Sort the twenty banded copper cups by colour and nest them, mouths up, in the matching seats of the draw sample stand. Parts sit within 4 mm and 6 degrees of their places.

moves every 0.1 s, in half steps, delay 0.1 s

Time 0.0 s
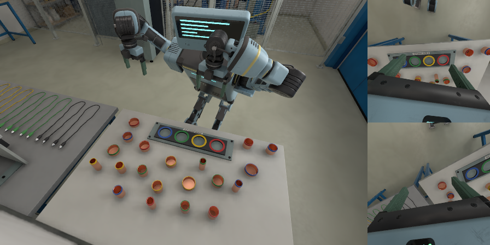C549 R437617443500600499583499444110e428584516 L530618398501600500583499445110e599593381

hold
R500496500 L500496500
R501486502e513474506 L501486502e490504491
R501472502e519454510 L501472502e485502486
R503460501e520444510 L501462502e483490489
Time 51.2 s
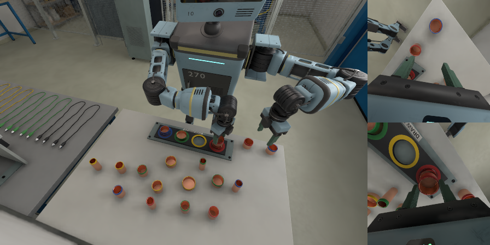C549 R543663364500600500573500568050e470610390 L589645354500600499521499402069e660596383

R500510500
R500512500
R500512500
R501510502
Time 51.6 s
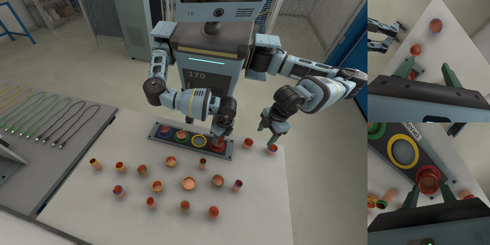C549 R543664364500600500573500568050e470611390 L589645354500600499521499402069e660596383

R501510502
R500510500
R500510500
R500510500
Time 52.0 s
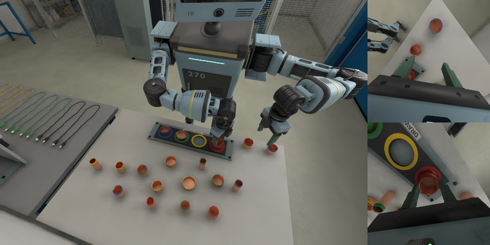C549 R543667364500600500573500568050e470613390 L589645354500600499521499402069e660596383

R500510500
R498510501
R498510501
hold
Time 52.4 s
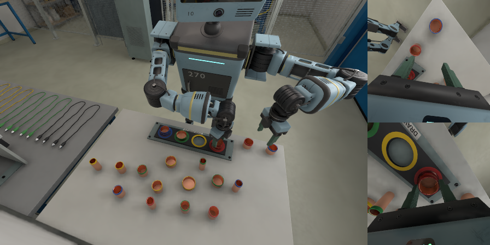C549 R543669364500600500573500568050e470614390 L589645354500600499521499402069e660596383

hold
R500498500500500500515 L487500494500500500506
L469500485
R500488500 L443502472
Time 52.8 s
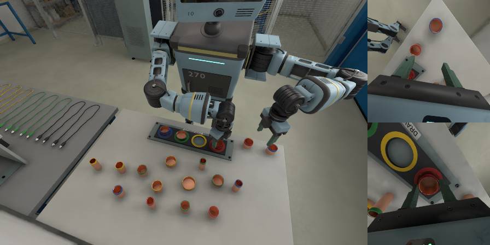C549 R543670364500600500573500568057e470614391 L588645353500600499521499402069e659596382

R494476502 L423502462
R473462508 L407504455e416492426
R448454516 L402506452e409492431
R426456524 L398506452e405496436
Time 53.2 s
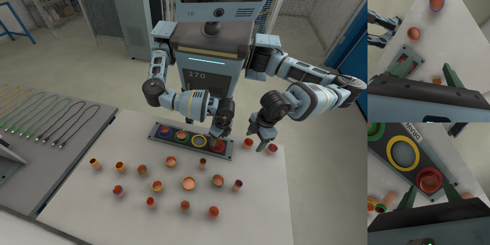C549 R540665365500600500573500568065e467612390 L572646346500600500521500402075e645595369

R411468530 L398508452e401502444
R405474532 L399510449e405504453
R403476533e404484528 L399512449e399504462
R403482533e405486536 L402516452e397506469
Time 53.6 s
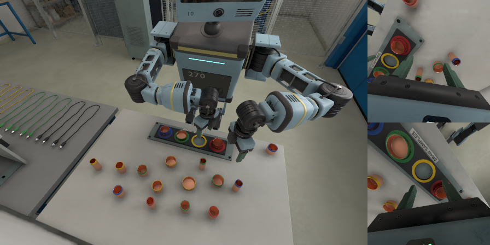C549 R522657371500600500573500568065e448609394 L550648335500600500521500402075e624595357

R401480531 L400518453e396506476
R401484533 L402524452
R401484533 L403528450
R403482533 L406534451
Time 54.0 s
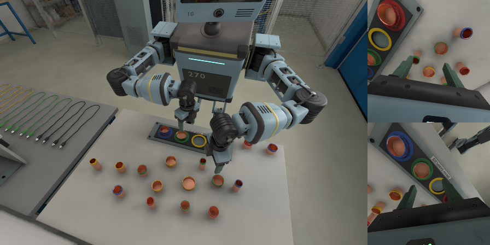C549 R501653378500600500573500568065e428607403 L528652325501600500521500402075e600597351

R403484533 L410544456
R403486533e423486576 L427554462
R403486533e428484583 L448556472
R403486533e432486590 L472548482
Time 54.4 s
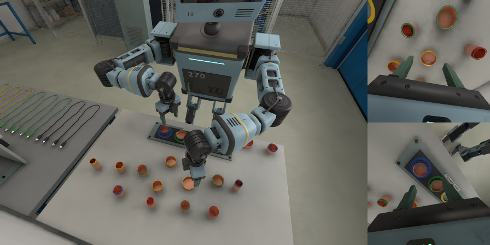C549 R480650386501600500573500568065e410604418 L509661316500600500521500402075e576602353

R402488535 L490534491
R402488535 L501518496
R401488533
R401492533
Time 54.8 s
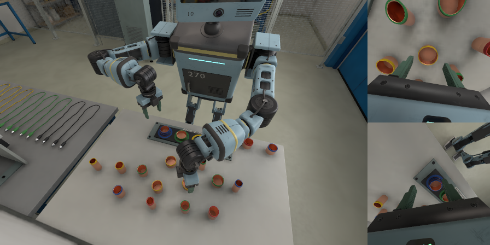C549 R459647393501600500573500568065e397602440 L505669314500600500521500402075e570606355

R405494532 L500500500
R415496528
R430498523
R450500516
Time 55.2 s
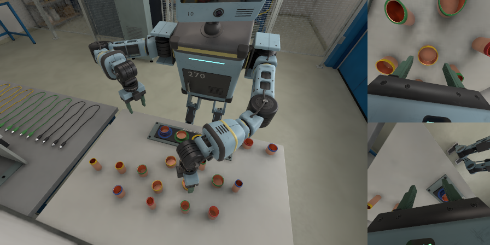C549 R439646400501600500573499568065e391601461 L505669314500600499521499402075e570606355

R471500508
R486500503
R496500501
hold
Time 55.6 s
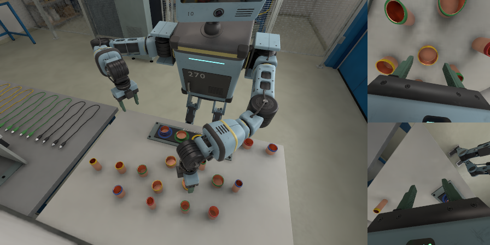C549 R431645403501600500573499568065e390600468 L505669314500600499521499402075e570606355

hold
L503508503
L505520507
L504532505
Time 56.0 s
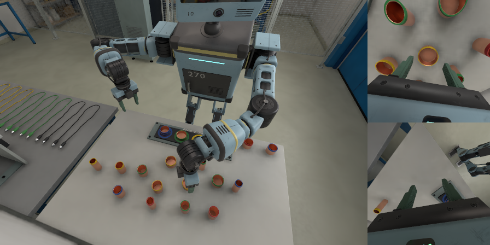C549 R431646403500600500573500568065e390600468 L506670314500600499521499402075e571606355

L503538501
L500532500
L500524500
L500510500
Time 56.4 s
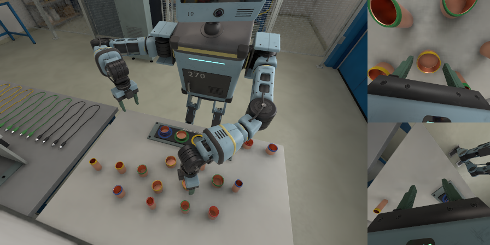C549 R431646403500600500573500568065e390600468 L506677315500600499521499402075e571610355

hold
L500500500
L500500500501500502471
hold
L500500500500500500500
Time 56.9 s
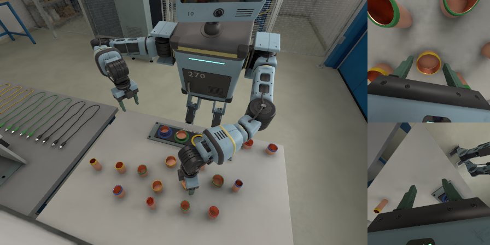C549 R431645403500600500573500568065e390600468 L506678315500600499521499402075e571611355

hold
hold
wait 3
L500488500
L501472502e505478496
